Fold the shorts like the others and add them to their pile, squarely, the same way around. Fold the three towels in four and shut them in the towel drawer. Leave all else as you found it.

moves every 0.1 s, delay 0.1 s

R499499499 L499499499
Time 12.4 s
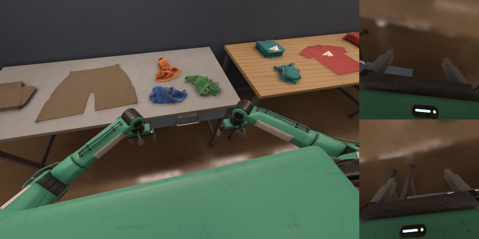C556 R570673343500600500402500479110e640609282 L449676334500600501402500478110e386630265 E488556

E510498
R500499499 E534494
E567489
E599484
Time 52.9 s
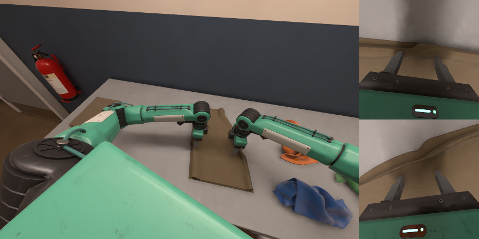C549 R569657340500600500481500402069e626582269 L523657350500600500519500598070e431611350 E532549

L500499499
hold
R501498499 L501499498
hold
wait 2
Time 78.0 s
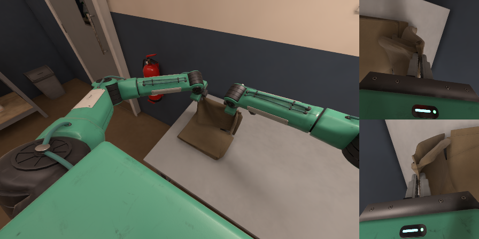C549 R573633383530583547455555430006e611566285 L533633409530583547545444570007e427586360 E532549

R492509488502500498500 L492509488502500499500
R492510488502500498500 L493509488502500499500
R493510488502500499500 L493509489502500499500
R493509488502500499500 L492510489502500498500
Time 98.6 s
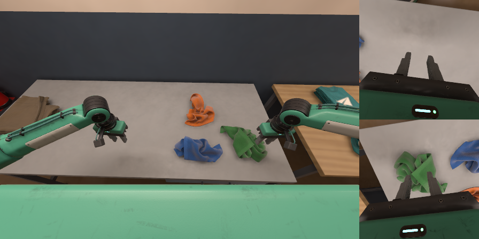C555 R593642320500600499400500497035e660555264 L436642322500600499401500516036e356597276 E500554

R489506504 L536506495501519500500
R488506504501499500500 L535507495501519499500
R488507504501498500500 L534507496500518499500
R487508505 L534508496500518500500
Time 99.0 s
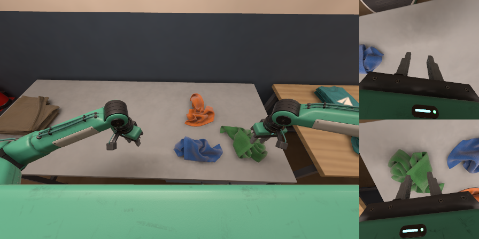C555 R589645322501600500400501496035e658555269 L449645320500600500408500540036e363604284 E500554

R487509505500499500500 L534509496500518500500
R486509505500499500500 L533510496500519500500
R486510504 L532510496500519500500
R485510505500499501500 L532510496501518499500
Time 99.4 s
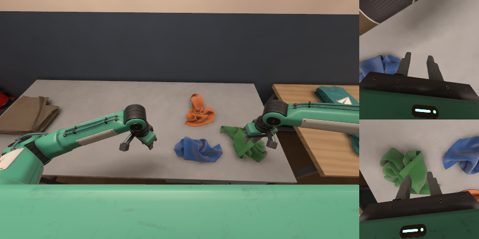C555 R583649324501600500400501494035e655555277 L464649319500600499423500563036e375610293 E500554

R485510505500498501500e489501522 L532510496501518499500
R484510505 L532511496500518500500
R484511505501499500500 L531511497500518500500
R484512505501498500500 L530512497500518499500
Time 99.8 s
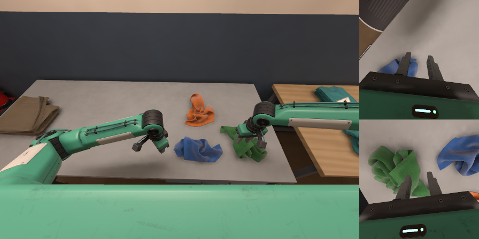C555 R576655327500600500400500492035e649557288 L480655318499600500445500584036e390615302 E500554

R483512505500498500500 L530512496500518499500
R481513505500497500500 L530513496500519500500e526502515
R480515505500497500500 L529515497500519500500
R480516505500497500500 L528516497500518499500
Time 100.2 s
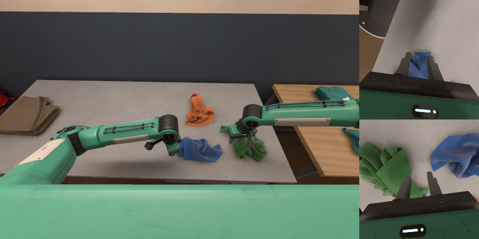C555 R569661330500600499401500488035e643561297 L493661317499600500471500596036e402617307 E500554

R479516505501497500500 L528517497500518499500
R478517505501498500500e479510523 L527518497501518499500
R478518505500498500500e478510523 L527519497501518499500
R479517505500497500500 L524517497500517500500
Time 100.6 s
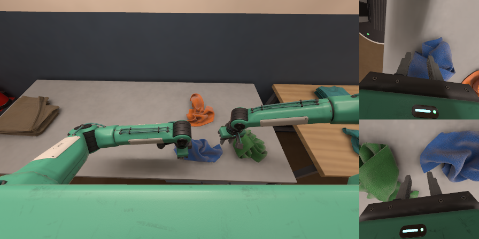C555 R561668332500600500401500485035e636564304 L504668316500600500494500600036e410618310 E500554

R486511503 L515510498500511500500
R494503500
hold
hold
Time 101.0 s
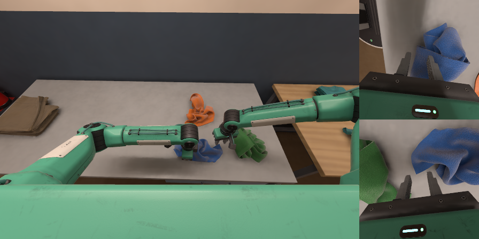C555 R556672333500600500402500483035e631567309 L509672315500600500507500600036e417619312 E500554

R500499499500492500495 L499499499500499498500
R500500500500484500500 L498499500500499497500
R499500499500481500500 L496497500500499496500
R498500499500481500500 L493496500500499496500
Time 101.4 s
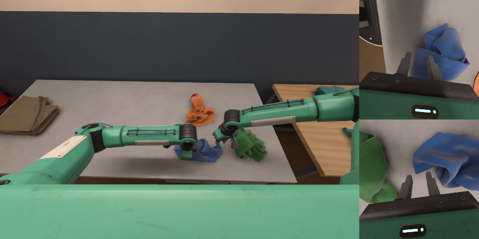C555 R556672333500600500405500468030e631567309 L509672316502600500506500600036e416619311 E500554

R498500499500481500500e497495504 L492495500500499496500
R499500499500481500500 L490495500500499497500
R499501499500481500500e502505498 L488494500500500497500
R500502499500481500500 L487494500500500497500
